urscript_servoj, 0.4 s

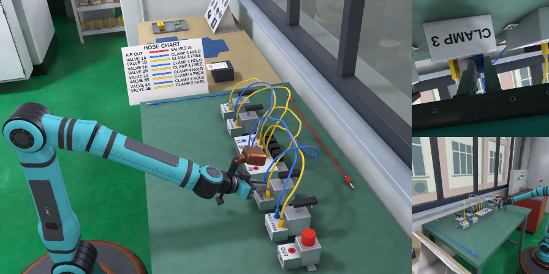R joints -17 -4 122 89 25 -102, 694 296 64, 63 64 -44, -71 71 0, 13. Base. Camera 939 -778 1001, -31 77 -55, 94 34 -7
servoj([-0.3041, -0.0612, 2.1297, 1.5588, 0.4288, -1.7877])
rq_move(226)
set_base([0.000, 0.000, 0.0000])

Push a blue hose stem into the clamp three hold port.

servoj([-0.3041, -0.0608, 2.1294, 1.5552, 0.4278, -1.7847])
rq_move(202)
